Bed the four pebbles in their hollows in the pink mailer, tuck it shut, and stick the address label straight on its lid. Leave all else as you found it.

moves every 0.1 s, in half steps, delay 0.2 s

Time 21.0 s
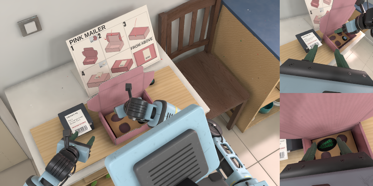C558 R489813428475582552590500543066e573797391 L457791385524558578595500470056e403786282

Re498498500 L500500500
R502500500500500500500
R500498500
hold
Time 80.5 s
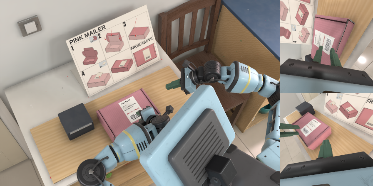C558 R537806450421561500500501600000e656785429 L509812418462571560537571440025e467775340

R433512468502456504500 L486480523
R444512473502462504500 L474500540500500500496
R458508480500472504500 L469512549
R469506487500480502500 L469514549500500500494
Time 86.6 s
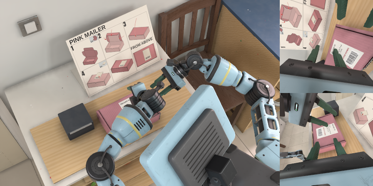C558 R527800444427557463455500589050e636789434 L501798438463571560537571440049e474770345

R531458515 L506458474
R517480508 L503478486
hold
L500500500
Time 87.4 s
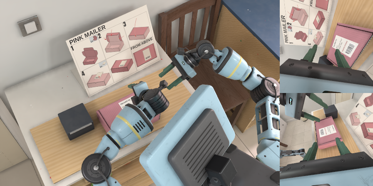C558 R534791447427557463455500589060e639785434 L502789432463571560537571440060e473764343

hold
hold
hold
hold
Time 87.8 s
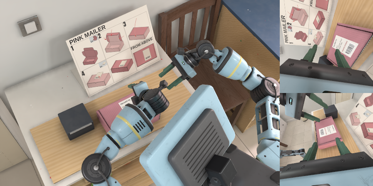C558 R534791447427557463455500589060e639785434 L502789433463571560537571440060e473764343

done
